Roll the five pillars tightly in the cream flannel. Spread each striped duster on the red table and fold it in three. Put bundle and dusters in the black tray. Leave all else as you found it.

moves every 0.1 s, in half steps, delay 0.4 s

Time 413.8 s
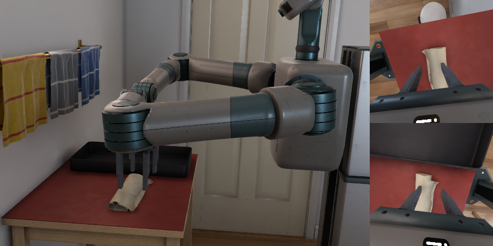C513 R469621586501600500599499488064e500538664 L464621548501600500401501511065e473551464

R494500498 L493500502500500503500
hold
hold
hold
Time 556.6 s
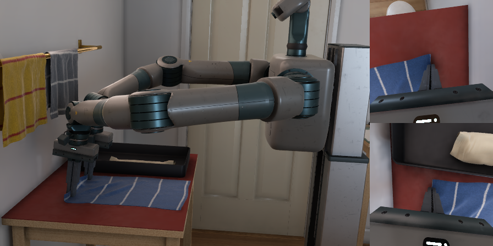C513 R420632596487599502598513489002e489541651 L415632557486599501402486512002e483548496

R495498504e501504486 L493498502500500503500
R493498502500500503500 L492496501
R489496504 L489496501499498504500
R485496506499500504500 L484496501
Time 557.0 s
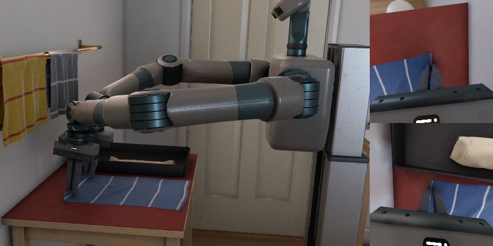C513 R420632597486599501598514489012e489540653 L415632558486599501402486512008e483549497

R477498510 L474498500500500503500
R471496511500500503500 L469496501500500503503
R473490509 L472490501
R479482507500500503504 L479482501
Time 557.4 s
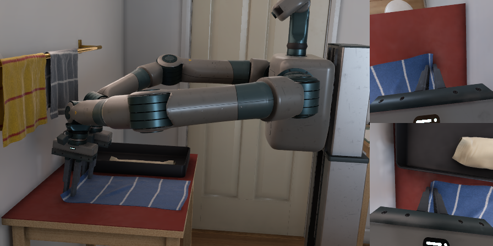C513 R418632598485599502598515489013e489540652 L413632558485599502402485511013e482549497

R491472505500500500500 L490472500500500500500
R500466503 L499466502
R513470500499500494500 L512470504499500494500
R524480496499500492500 L525480507499500489500e497488513
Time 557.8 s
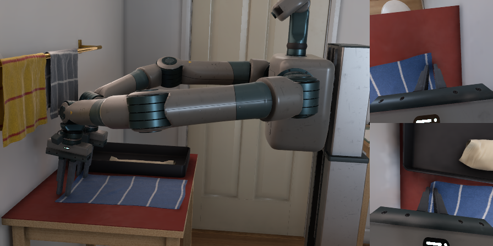C513 R413631599484599502598516489017e489542649 L408631558484599502402484511016e481549500

R531492493498500486500 L535490510498500486503e493492515
R536498493498500486500 L539496512498500486500
R533502493498500486500 L534500511499500489500
R526498495 L527498508497500490500
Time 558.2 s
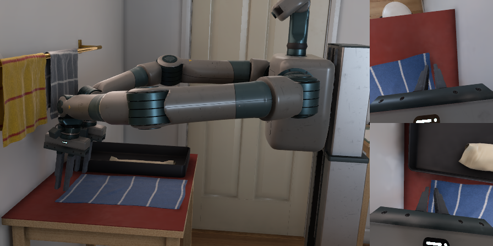C513 R414627599486599501598514489017e489540649 L409627558486599502402486511016e481547501

R517498498499500494500e501502486 L518498506
Re501500486
hold
hold
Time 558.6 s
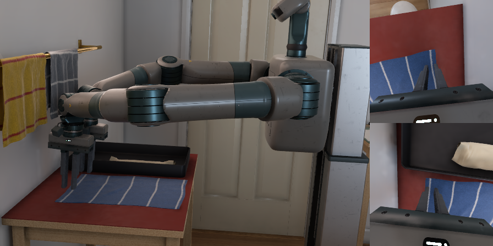C513 R418627598493600501599507489017e489541648 L414627560493600501401493511019e481546502

hold
L502496501
hold
hold
